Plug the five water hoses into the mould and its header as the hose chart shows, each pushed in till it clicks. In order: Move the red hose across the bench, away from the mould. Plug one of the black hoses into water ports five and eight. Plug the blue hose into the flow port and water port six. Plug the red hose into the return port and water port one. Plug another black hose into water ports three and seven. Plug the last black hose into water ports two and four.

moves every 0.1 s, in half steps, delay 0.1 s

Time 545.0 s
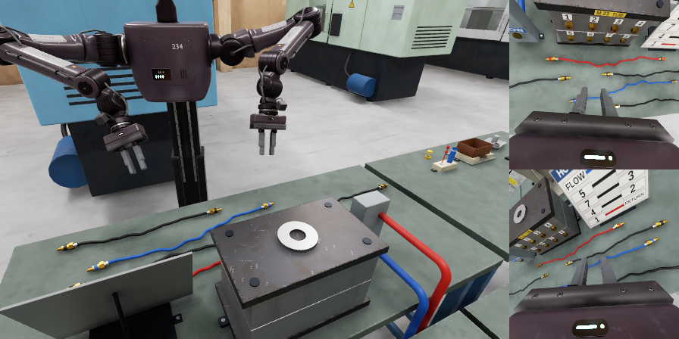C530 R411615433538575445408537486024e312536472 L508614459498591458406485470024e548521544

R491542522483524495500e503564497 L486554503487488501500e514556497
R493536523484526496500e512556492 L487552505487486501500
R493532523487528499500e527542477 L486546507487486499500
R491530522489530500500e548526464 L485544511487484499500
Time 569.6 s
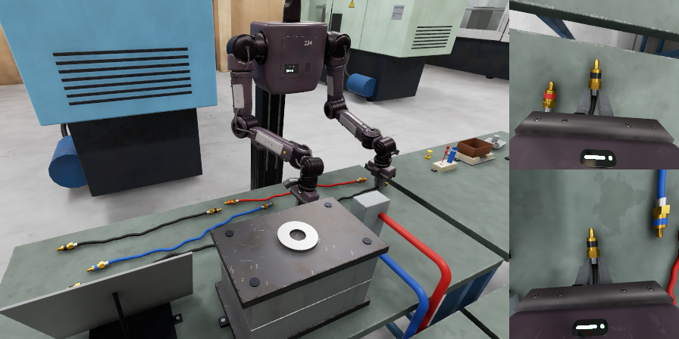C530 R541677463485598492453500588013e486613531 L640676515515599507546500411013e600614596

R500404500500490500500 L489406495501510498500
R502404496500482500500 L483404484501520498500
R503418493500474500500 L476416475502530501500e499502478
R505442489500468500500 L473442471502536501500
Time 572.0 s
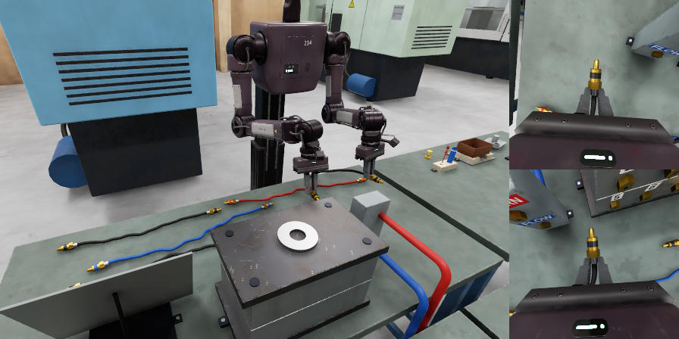C530 R548644452509597476404503473013e488614534 L607644479510598485415500448013e592613574

R503502497497480501500 L481500483497522501500
R502500501499488502500 L490500493498512499500
L497498501
R499496502
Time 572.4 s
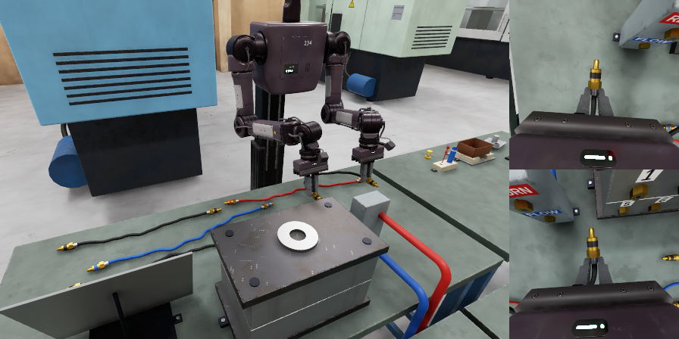C530 R549645451512597477408502461013e490614535 L604645475507598483408500460013e591612571

hold
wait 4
L501500503
hold
hold
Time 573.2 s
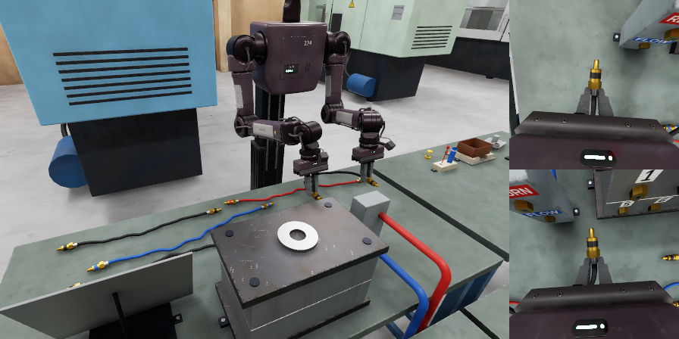C530 R549645451512597477408502461013e491614535 L604645475507598483408500460013e591612571

hold
B500498500
B500492500
B500482500
L493496501 B500472500
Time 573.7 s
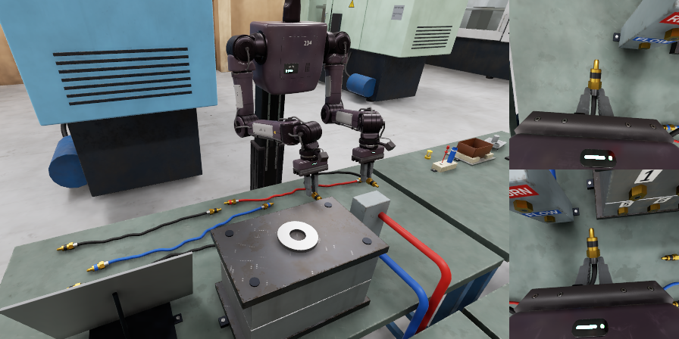C530 R548645451512597477408502461013e489614535 L604645475507598483408500460013e589612570

B500463500
B500455500
L496498500 B501449501
B501445501
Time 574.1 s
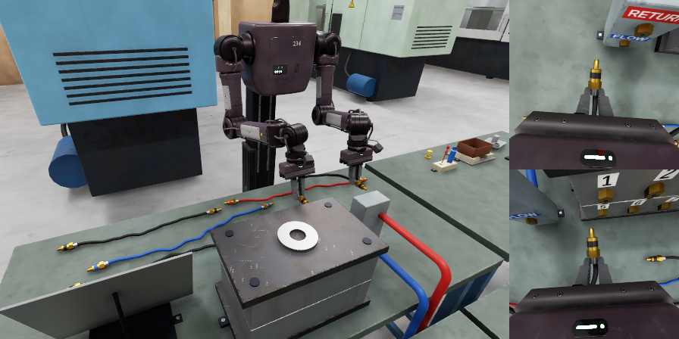C530 R534645445512597477408502461013e475614529 L589645469507598483408500460013e575612564

B500442500
B500440500
B500440500
B500442501
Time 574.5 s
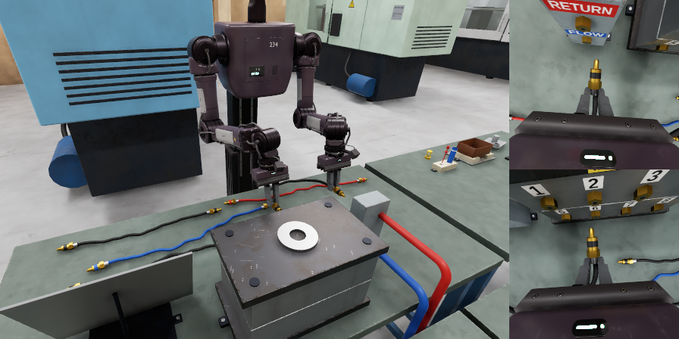C530 R508645433512597477408502461013e446614516 L563645457507598483408500460013e546612552

B500445501
B501449500
B501455500
B500462500
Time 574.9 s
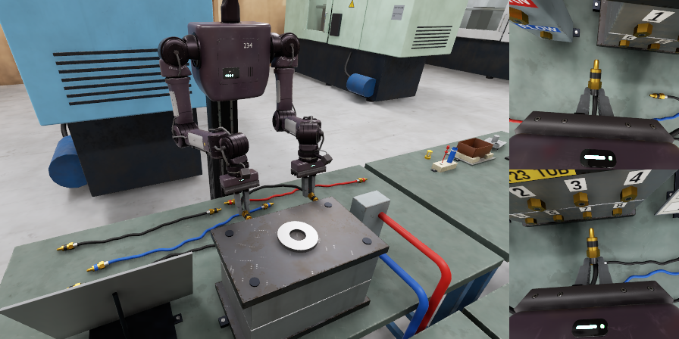C530 R485645423512597477408502461013e425614507 L540645448507598483408500460013e525612542

B500470500
B500479500
B500489500
hold
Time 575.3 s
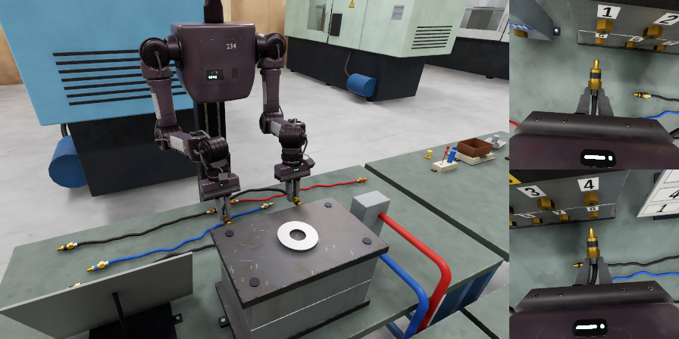C530 R474645419512597477408502460013e416614503 L530645443508598483408500460013e516612539

hold
hold
hold
hold
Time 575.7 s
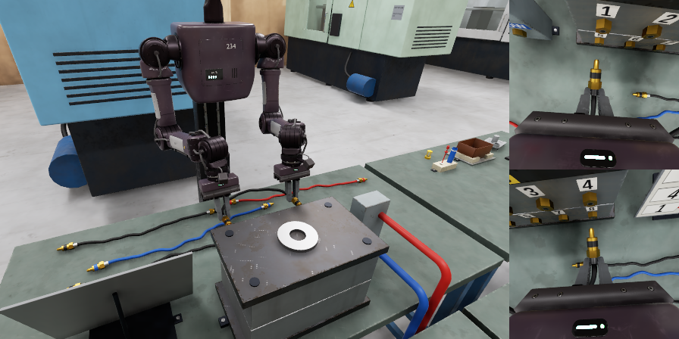C530 R476645419512597477408502460013e416614503 L531645443507598483408500460013e516612539

R498522495504500502500 L499522493
R504550486507500505500 L504548485
R509574480508500506500 L509572478
R512582477508500506500 L513584475
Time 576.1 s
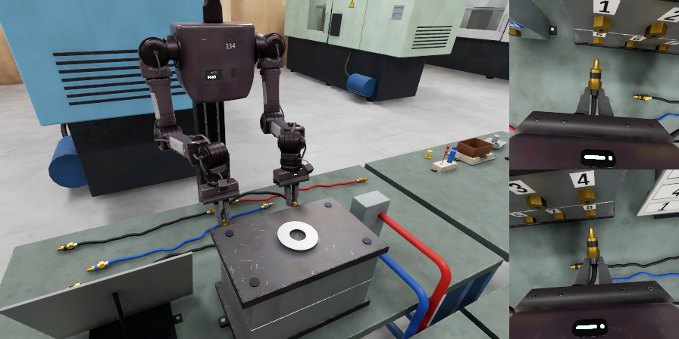C530 R475650417510597480408501461013e417613501 L530650441507598483408500460013e519612538

R511570481 L511572479
R507548483 L507548483
R503526488 L504524486
R502508490 L502508490
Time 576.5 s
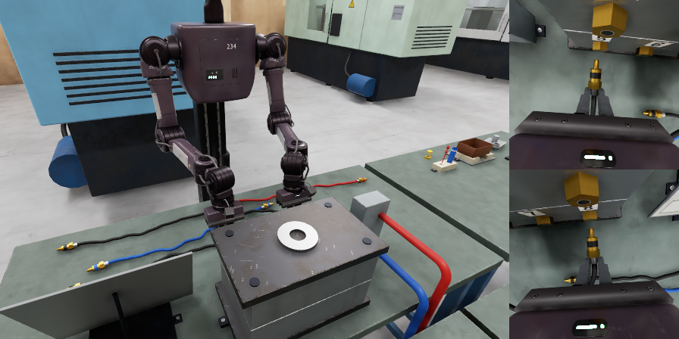C530 R478667412507598484408500461013e420611494 L533667436507598484408500460013e525610534

R505500489 L505500489
R507500488 L505500489
R507498488 L506498487
R506496485 L506496485
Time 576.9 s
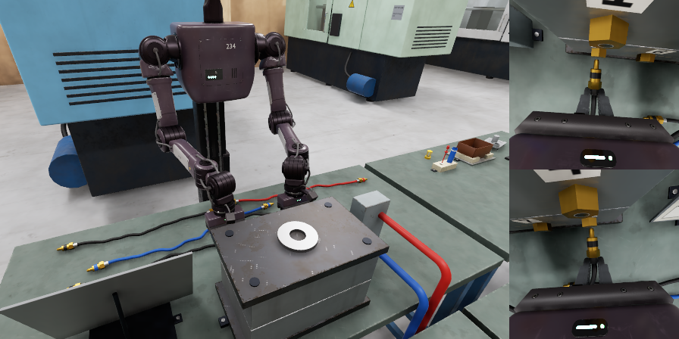C530 R479668409508598483408500461013e421610492 L534667433507598483408500460013e526609532

R508496482497500501500 L507498483498500499500
R509496473496500500500 L512496477496500498500
R512496468494500498500 L516496468494500498500
R515496461493502495500 L518494464
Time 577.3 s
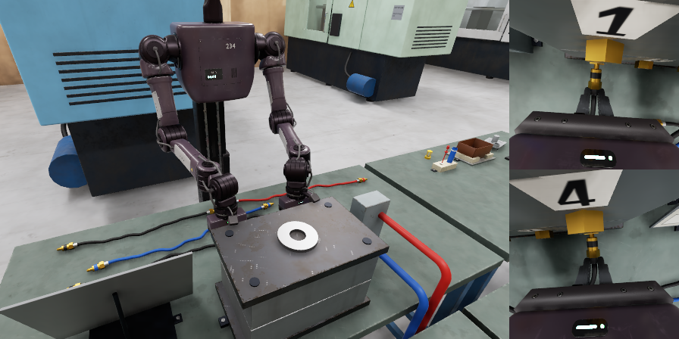C530 R480668407507598484408499460013e424608488 L535668430507598484408500461013e527606527

R516496457 L518494458492498499500
R516494457491502496500 L517496460
L517494461
hold
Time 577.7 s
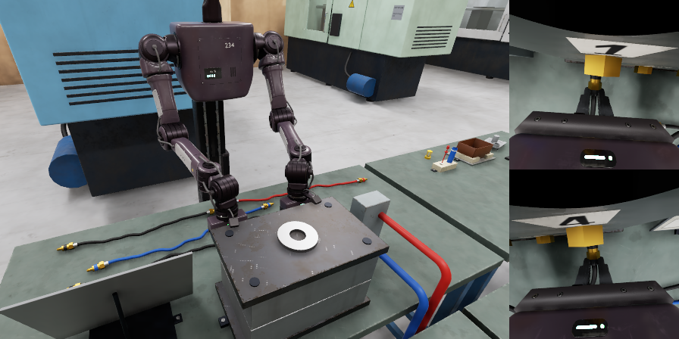C530 R481668405507598484408500460013e426607486 L536668429507598484408500461013e527605524

hold
R506498481494500498511 L510496482494500498511
R499498497498500499500 L503498499498500499500
R497498501 L500498504
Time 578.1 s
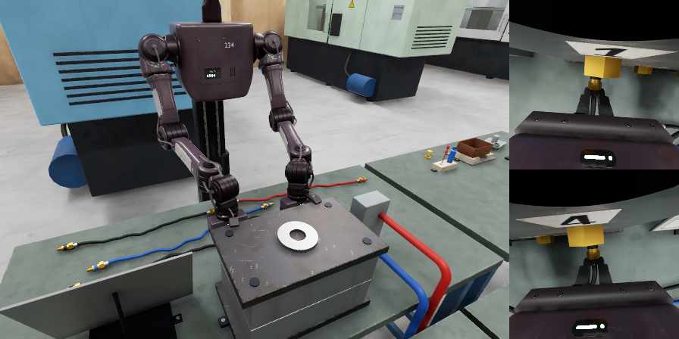C530 R481668405507598484408500460013e426607486 L536668429507598484408500461013e527605524

R497500501 L500498504
R498496504 L500496504
R494490508 L498492510
R487470510 L502470516
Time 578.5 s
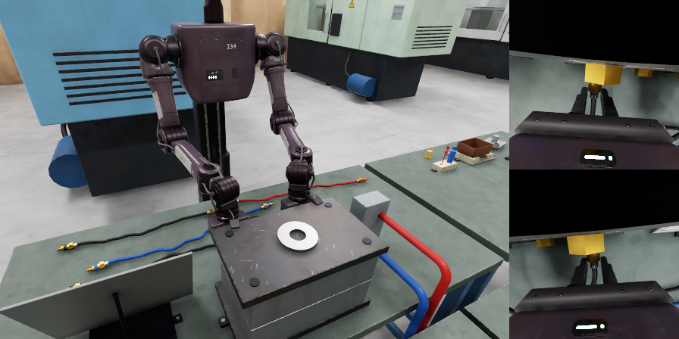C530 R481668404507598483408500460024e424609488 L536668428507598484408500461024e527607528

R479446508 L506446522
R461430520500502500500 L505428539500496500500
R445430533500506500500 L499428558500492500500
R424450526500518500500 L488450562500480500500
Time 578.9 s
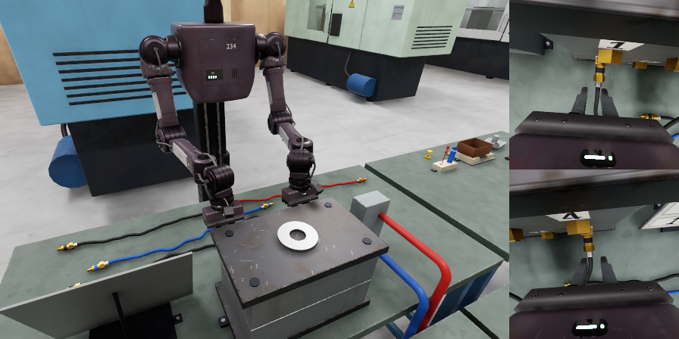C530 R475656408507598483408500461024e420611495 L537656435508598483409500459024e522610535

R412474512500528500500 L478474556502468501500
R410490501498532499500 L474490545502464501500
R414494493496532498500 L474496539500464500500
R417496495498532499500 L475498537500462500500
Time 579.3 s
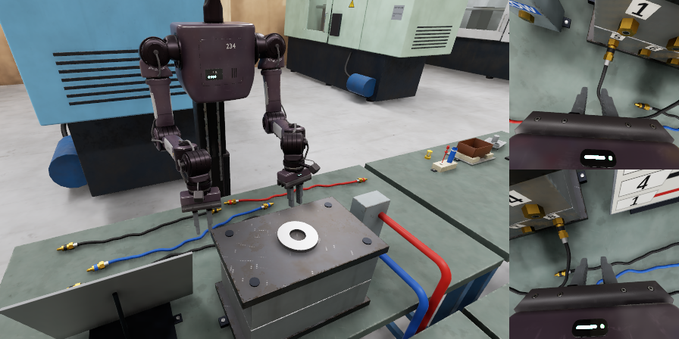C530 R456650410504598480402500481024e413614501 L532650446511598485421500439024e521613544

R418496498498532499500 L475496537500462500500
R418494498498532499500 L474494539502462501500
R416494497498532499500 L474494541502462501500
R416496497500532500500 L474496539500464500500
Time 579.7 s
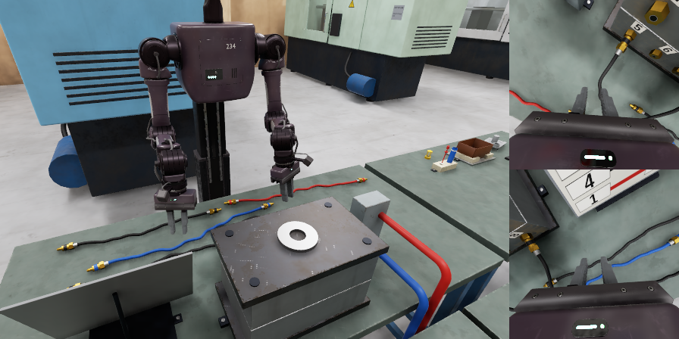C530 R438650408500598478400501506024e408614505 L527650454514598490442500419024e523614549

R416496497502532501500 L475496537500464500500
R416494497502532501500 L474496539500462500500
R416494497501532503500 L474496539500462500500e504500515
R418496498501532503500 L475496537500464500500
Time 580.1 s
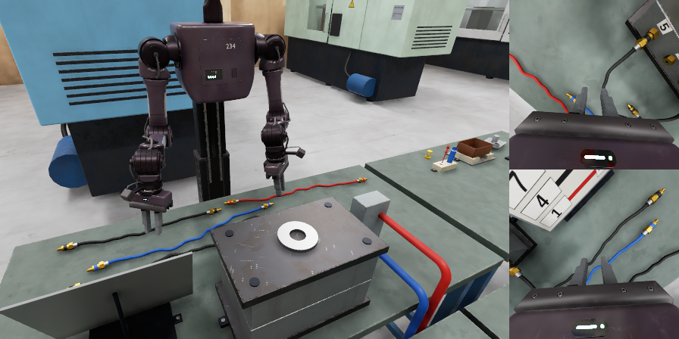C530 R419649407495598480405501530024e404614505 L521649462517598494467500406024e525614554

R418496498500532500500 L474496539500464500500
R418494498500532500500 L474496539500462500500
R420494498502532501500 L474496539500462500500
R418494498502532501500 L474496539499464502500
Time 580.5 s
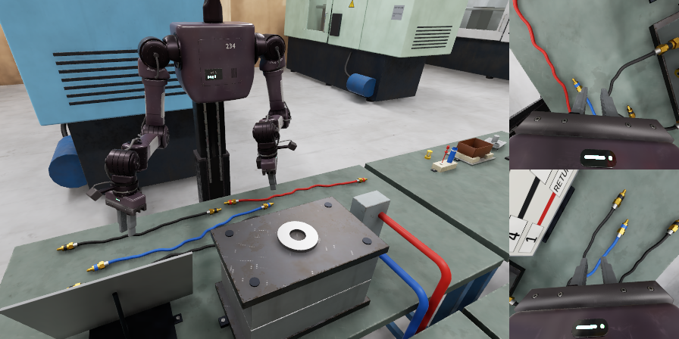C530 R401648406490598483415501552024e401613504 L515648470518598499495500400024e528613557

R420496498501532498500 L473498536499464502500
R432504501501532498500 L475506533500462500500
R446514503502532501500 L477514527500462500500
R469530506502532501500 L482532516499464502500
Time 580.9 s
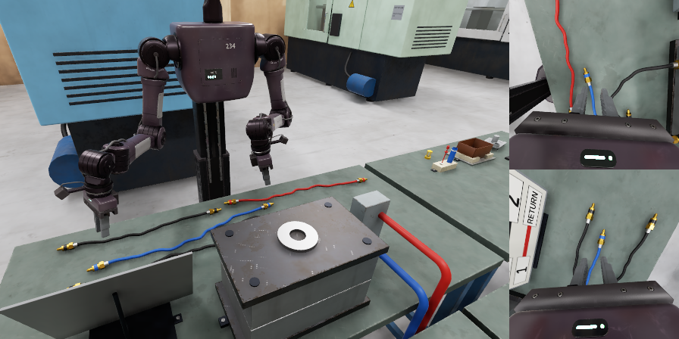C530 R384649406487598487430501571024e398612501 L509649478518598504524499403024e529613559

R492544508503530499500 L486546507499464502500
R503544508501526498500 L490546502500470500500
R506536507500520500500 L494538499500478500500
R506520507499512502500 L496520500500488500500
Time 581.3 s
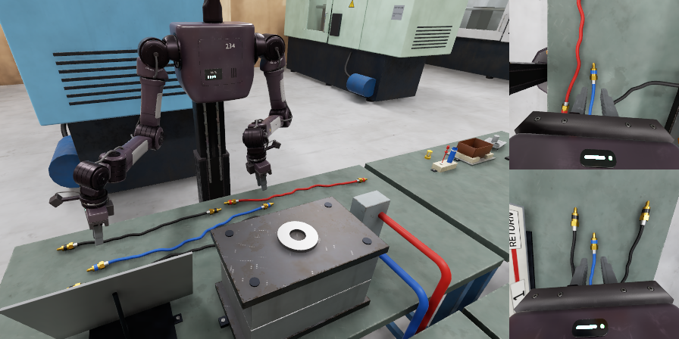C530 R382658407486599491447500585024e398612501 L506658479516598508547500412024e528613559

L497506501500496500500
hold
R501498503
hold
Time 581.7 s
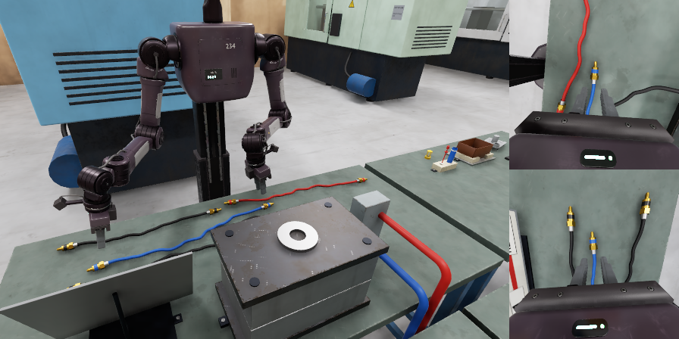C530 R383660407485598492450500587024e398612501 L506660478516598509550500413024e528613558

hold
hold
R503496503
hold
R503498503
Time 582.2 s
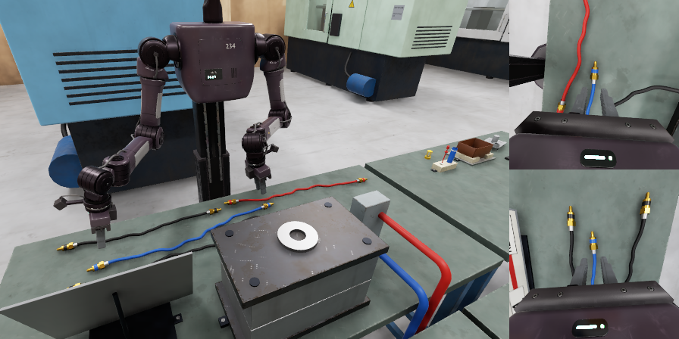C530 R383660407485598492450500587024e398612501 L506660478516598509550500413024e528613558

hold
hold
R501522503 L503522503
R502546501 L503548503500498500500
R504568502 L501570503
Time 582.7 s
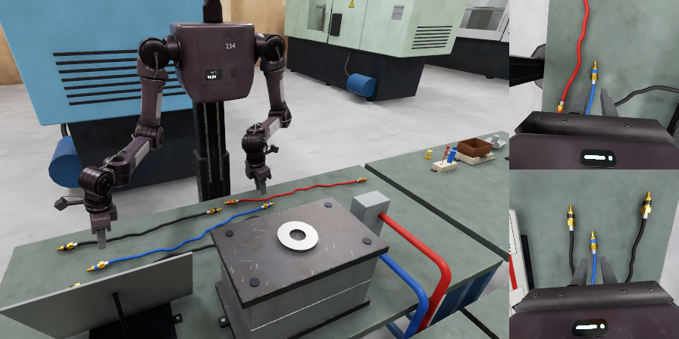C530 R383664407485598492450500587024e399613501 L506663478516598509550500413024e527614559

R504578502 L499580502
R501568503 L501570503
R501550503 L501550503
R501530503 L501530503
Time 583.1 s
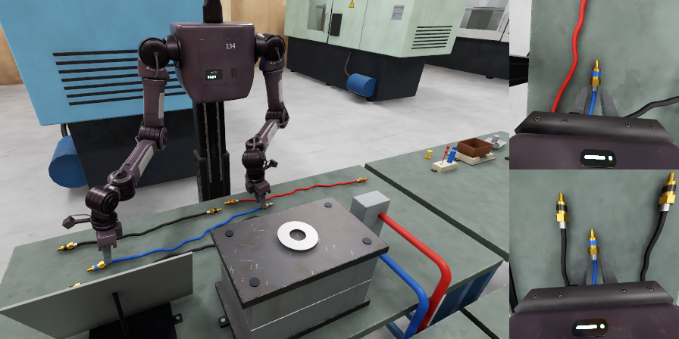C530 R383678407485599492450499587024e402613500 L506678478516598509551500414024e524614559

R501514503 L501516503
R501504503
L501500503
hold
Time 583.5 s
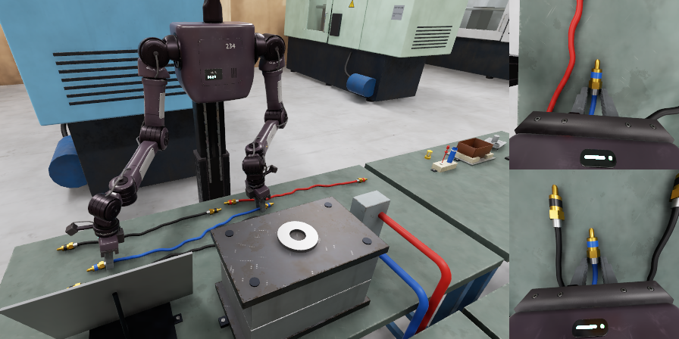C530 R383682407485598492450500587024e403613500 L506682478516598509551500414024e523614559

R501496503500500500476 L501500503500500500476
hold
hold
hold
hold
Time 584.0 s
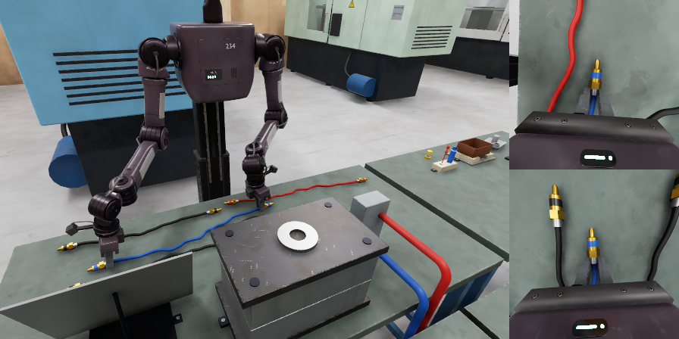C530 R383682407485599492450500587014e403613500 L506683478516598509551500414014e523614559

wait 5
R498498504
hold
hold
hold
R506470502 L502470501499502502500
